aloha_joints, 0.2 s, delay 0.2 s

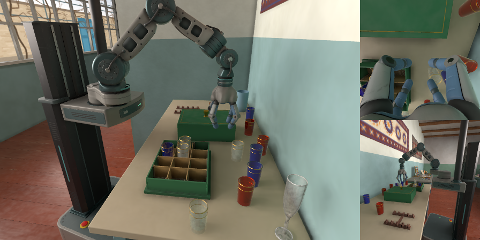R joints 32 -59 37 95 0 48 55, 580 98 140, 0 0 -100, 88 -48 0, 61, tips 0 -40 158, 41 0 157, 0 40 157, -40 0 157. Torso joints 565. Base. Camera 708 -690 481, -35 85 -39, 93 37 -2
[0.565, -1.022, 0.652, 1.660, -0.001, 0.831, 0.963, 0.38, 0.000, -0.040, 0.158, 0.041, 0.000, 0.157, 0.000, 0.040, 0.157, -0.040, 0.000, 0.157, 0.565, 0.000, 0.000, 0.000]

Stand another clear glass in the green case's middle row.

[0.504, -0.809, 0.815, 1.435, -0.003, 0.889, 1.012, 0.38, 0.000, -0.040, 0.158, 0.041, 0.000, 0.157, 0.000, 0.040, 0.158, -0.040, 0.000, 0.157, 0.565, 0.000, 0.000, 0.000]
